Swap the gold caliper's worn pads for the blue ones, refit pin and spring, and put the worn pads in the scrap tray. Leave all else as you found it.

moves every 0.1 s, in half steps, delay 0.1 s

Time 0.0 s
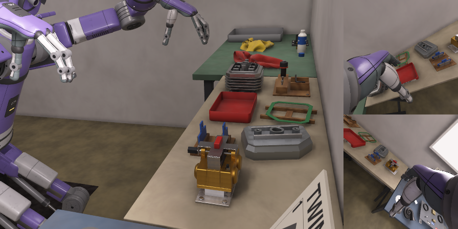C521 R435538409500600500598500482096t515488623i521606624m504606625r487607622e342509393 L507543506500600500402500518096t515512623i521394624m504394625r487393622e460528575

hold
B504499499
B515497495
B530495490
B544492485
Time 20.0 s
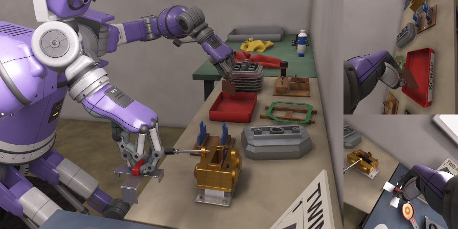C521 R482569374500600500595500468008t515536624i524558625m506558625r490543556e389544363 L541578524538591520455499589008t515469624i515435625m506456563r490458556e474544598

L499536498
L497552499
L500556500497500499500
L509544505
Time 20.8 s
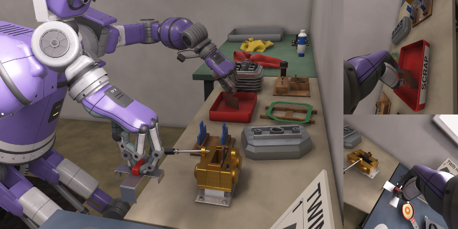C521 R482569374500600500595500468007t516536624i523559625m506558625r490543556e389544363 L546591526538591518455501589008t515469624i515435625m506456563r490458556e474547598

Rt500513496 L533522518
L532528516
L528530513t502488497i502513496m500499500r500499500e512500492
L520530510t501496499i501504499r500499500e510500493
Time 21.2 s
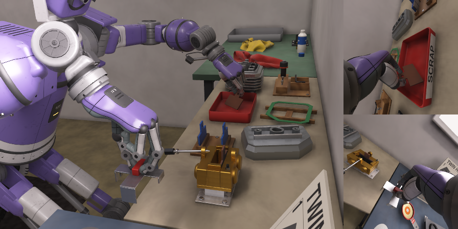C521 R482570374500600500595500468008t516536624i523559625m506558625r490543556e389544363 L552595529538591518455501589008t515469624i515435625m506456563r490458556e476548597

L515526508t499500500i500499500m500501500r500501500
L507518506t499501500i500498500m500501500r500501500
Lt500502500i500498500
Li500498500
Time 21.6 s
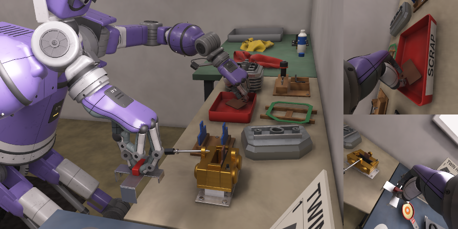C521 R482569374500600500595500468008t516536624i523559625m506558625r490543556e389544363 L555600531538591518455501589011t514471624i515433625m506456563r490458556e476549597

Lt500503500i500499500m500500503r500501503
Lt500503500i500499500m500500506r500501505
Lt500503500m500500509r500501507
L500490500m500502504r500501506
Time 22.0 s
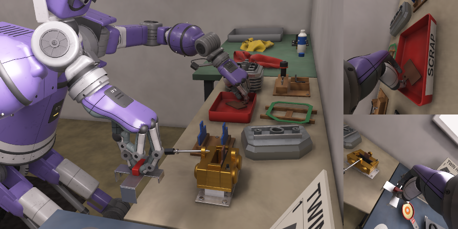C521 R482569374500600500595500468008t516536624i523559625m506558625r490543556e389544363 L555600531538591518455501589015t514474624i515432625m506457567r490459560e476549597

L500472500i500499500m500500505r500501505
L499454494499496503500m500500502
L496444482495488504500
L490442465489474510500m500499502
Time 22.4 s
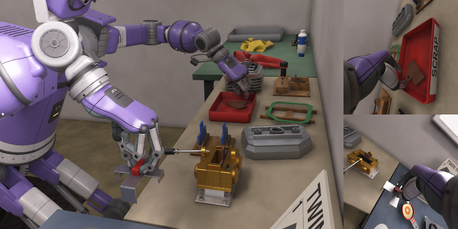C521 R482569374500600500595500468008t516536624i523559625m506558625r490543556e389544363 L555593530537591519453501588016t514475624i515430625m506457572r490460566e477548596

L485450449484460514500
L482458438481450516500
L481464430481444516500
L478468429482440513500
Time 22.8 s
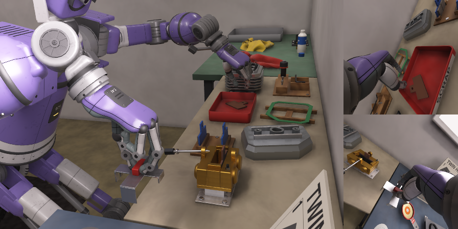C521 R482569374500600500595500468008t516536624i523559625m506558625r490543556e389544363 L551583519522596516429504570017t514475624i515430625m506457574r490460566e486548590

L478472429484440512500
L478476429485440509500e561496427
L477482427486438509500e562494416
L475486428490438507500e558496407
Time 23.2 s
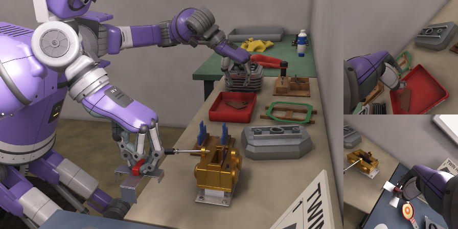C521 R482570374500600500595500468008t516536624i523559625m506558625r490543556e389544363 L546578503508599511405504532017t514475624i515430625m506457574r490460566e499548574

L475490428492438506500e554494398
L475494428494438505500e547476392
Rt499513495 L475498428494436505500e538456392
L476500430496436502500e527446392
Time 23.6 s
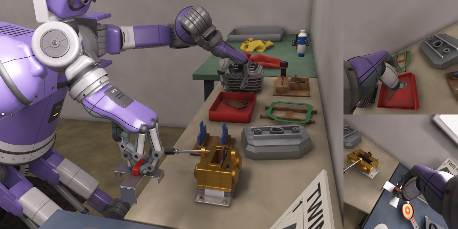C521 R482570374500600500595500468008t516536624i523559625m506558625r490543556e389544363 L541576490500600507400501493017t514475624i515430625m506457574r490460566e507546558

L476504430498436501500e517442390
L476506430499438503500e506434389
L477506431501438502500e494430384
Re497498499 L477508431503436501500e483442382
